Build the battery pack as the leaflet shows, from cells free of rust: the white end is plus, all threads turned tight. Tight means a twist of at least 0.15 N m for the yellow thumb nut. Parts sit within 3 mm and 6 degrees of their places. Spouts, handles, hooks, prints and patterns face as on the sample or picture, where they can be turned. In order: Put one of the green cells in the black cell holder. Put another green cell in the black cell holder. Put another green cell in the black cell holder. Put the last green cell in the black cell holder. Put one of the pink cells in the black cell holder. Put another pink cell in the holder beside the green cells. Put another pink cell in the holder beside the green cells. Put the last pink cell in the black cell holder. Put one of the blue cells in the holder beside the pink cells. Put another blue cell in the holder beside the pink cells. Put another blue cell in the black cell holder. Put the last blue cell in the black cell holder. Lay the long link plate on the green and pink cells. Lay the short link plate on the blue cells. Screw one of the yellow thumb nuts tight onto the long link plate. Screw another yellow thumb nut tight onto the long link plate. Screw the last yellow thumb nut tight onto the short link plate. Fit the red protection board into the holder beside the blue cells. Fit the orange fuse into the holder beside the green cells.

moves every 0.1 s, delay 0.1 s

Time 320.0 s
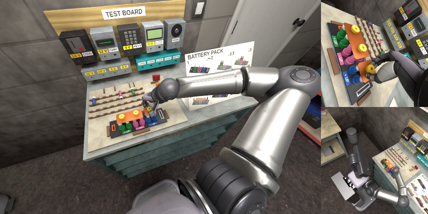C552 R487613331500600499425500566020t512523604i520556605m506555605r491534555e575551299 E475552

R499499499t501504499i499497499m500499499r500500499
Rt501505498m500498498r500500497
Rt500504499m500498499
Rt500504499m500498499r500500498
R499499499500503500500r500500498
R499499499500519500500r500500498e495499504
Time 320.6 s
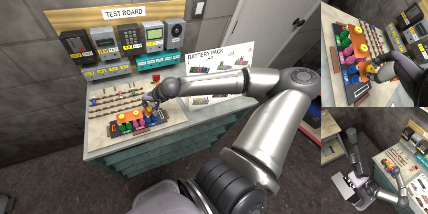C552 R487613332500600500422500562019t513523604i520555605m506554605r491534553e576551299 E475552

R499499498500537500500
R499499498500555500500
R499499499501567500500i500497499m500497499r500501499
R498499499501574500500t502504499e437467516
R499499499502577500500t502505499i500496499r500501498
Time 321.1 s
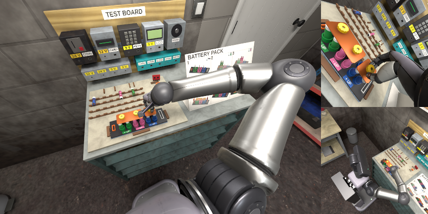C552 R487614331501600498467502595019t511524604i520555605m506555605r491534550e563543303 E475552

R498499499502578500500t502506499i499496499m499496499
R499499499502578500500t502507499r500501498
R498499499502578499500
R498499499501578499500t503508498r500501499
R498499499501578499500
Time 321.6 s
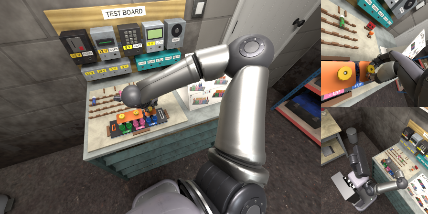C552 R487613332499600499556501583018t511523604i520554605m505553605r491536548e542537307 E475552

R499499499500578499500
R499499499500578500500
R499499499500578500500
R499499499500578500500
R499499500500578499500
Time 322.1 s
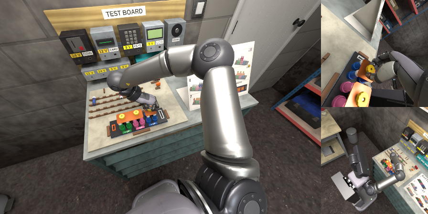C552 R487613331499600500600501494018t512524604i520554605m505553605r491536547e528541310 E475552

R499499500500578499500e512517510
R500499500500578499500
R500499500500578499500
R500499500500578499500t502506499m501498499e544512505
R500499499500578500500e558520504
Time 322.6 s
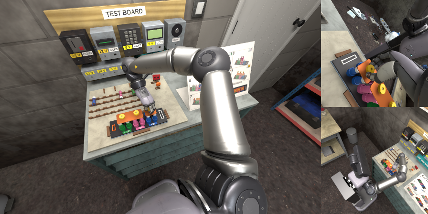C552 R487613331500600500537500407018t512524604i520555605m505554605r491536547e535547314 E475552

R500499499500578500500t502507499i499495499m500497499e567522499
R500498499499578500500
R500498499499578500500
R500498499500578501500
R500499499500578501500
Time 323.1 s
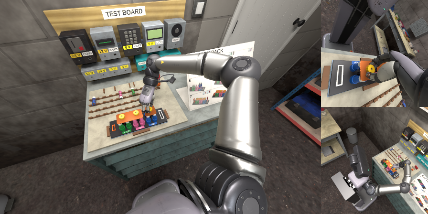C552 R487613331501600500448501415018t512524604i520555605m505554605r491536547e554552312 E475552

R500499499501578501500
R499499499501578501500r500500499
R499498499501564502500t501503499i500498499m500498499
R499498499500542503500t501500500i499500500m499500500r500500501
R499498499500508502500t501498500i500502500m500502500r500500501
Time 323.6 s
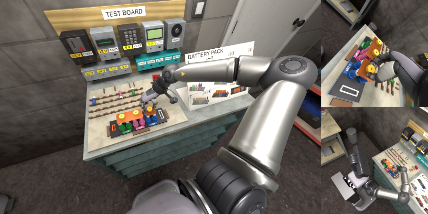C552 R487613332502600500400502505018t510524604i520555605m505555605r491536547e569542299 E475552

R499499500500475501500t501497500i500503500m500503500
R499500499500449500500t501497500i500503500m500503500
R499500500500435500500t501498500
R499499499499429501500m500502500r500499502
R498498499499427501500t501499500r500498505
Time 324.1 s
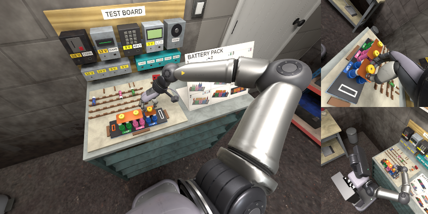C552 R487613332501600500403501474025t511521604i520558605m505558605r491536548e568549304 E475552

R498498498499426502500r500498506
R498499498499426501500
R499499498499426501500r500500503
R499499498499426500500
R499499498499427500500r500500501
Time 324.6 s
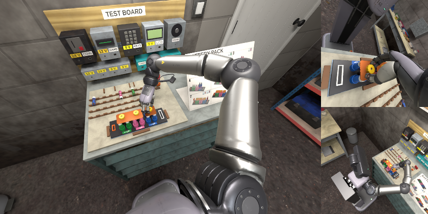C552 R487613332500600501476501403027t512520604i520559605m505560605r491534555e546554315 E475552

R499499498499427500500
R499499498499427500500
R499499498500427500500e466485495
R499499498500426500500e468470487
R500498498500427499500e472459480
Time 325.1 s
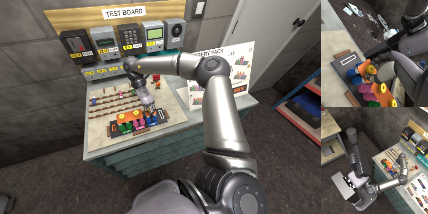C552 R486613331499600500559500419027t512520604i520559605m505560605r491534555e534553316 E475552

R500498499500427499500e481459478
R501498499500427499500
R501499499500427499500
R501499499500426500500
R500499499500426500500
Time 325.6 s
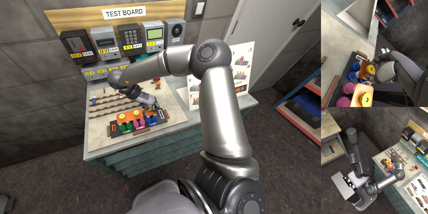C552 R487613331500600500600500503027t512520604i520559605m505560605r491534555e528540310 E475552

R500499499500426500500
R499499499500427499500
R499499499500427500500
R499499498500427500500
R499499498500427500500
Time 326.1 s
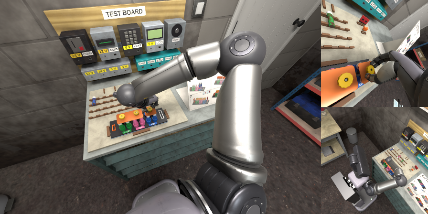C552 R487613332500600499545501589027t512520604i520559605m505560605r491534555e547536306 E475552

R500499498501427500500
R499499498501427500500m500499500
R499498499502439500500t500504500i500495500m500495500
R499498499502459501500
R499499499501478501500t500504500i500495500m500495500
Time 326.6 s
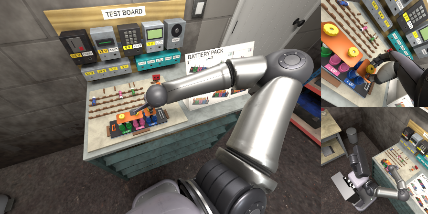C552 R487613331500600499463501593025t512521604i520558605m505558605r491534555e566544302 E475552

Rt500504500i500500499m500496500
Rt500501499i500498499m500499499
Rt501505499i500496499m500498499r500500499
Rr500500497
hold
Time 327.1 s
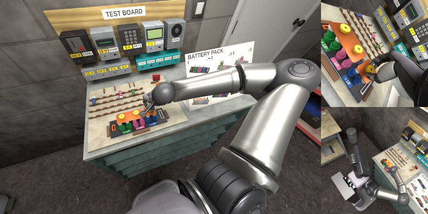C552 R487613331499600500446500584019t513523604i520555605m505554605r491534555e571547300 E475552

Rm500497499r500500498
R499499499500514499500r500500498
R499500500500534499500r500500498
R499500500501554499500
R499500500501566499500e438472514
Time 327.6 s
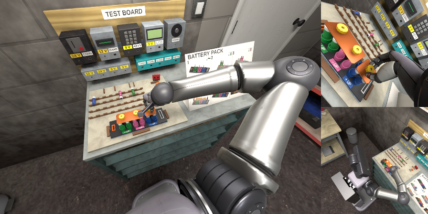C552 R487613331500600499456501590018t512524604i520555605m505554605r491534551e568545301 E475552

R499499499502571499500r500501499
R498499499502573500500t504506498i499496499
R498499499502573500500r500501498
R498499499502573500500t505508498
R497499499501573500500t507508498r500501498
